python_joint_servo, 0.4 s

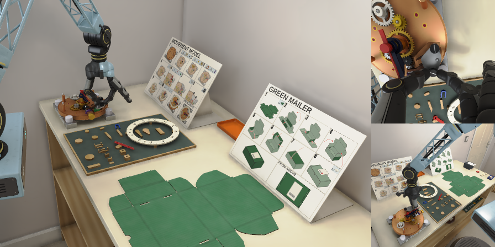R joints -52 35 0 106 0 39 53, 457 512 85, 1 1 -100, 100 -1 1, 12, tips 0 -18 175, 30 111 168, 0 17 178, -30 111 168. Torso joints 524. Base. Camera 290 -1028 804, 29 83 -47, 95 -31 5
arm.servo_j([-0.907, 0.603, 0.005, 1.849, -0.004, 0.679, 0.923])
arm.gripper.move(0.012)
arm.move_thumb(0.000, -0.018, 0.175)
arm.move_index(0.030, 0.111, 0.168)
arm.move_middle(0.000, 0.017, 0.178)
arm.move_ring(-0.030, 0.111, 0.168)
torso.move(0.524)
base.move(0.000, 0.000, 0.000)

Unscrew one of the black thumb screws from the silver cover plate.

arm.servo_j([-0.903, 0.603, 0.006, 1.847, 0.005, 0.687, 0.919])
arm.gripper.move(0.013)
arm.move_thumb(0.000, -0.018, 0.174)
arm.move_middle(0.000, 0.017, 0.177)
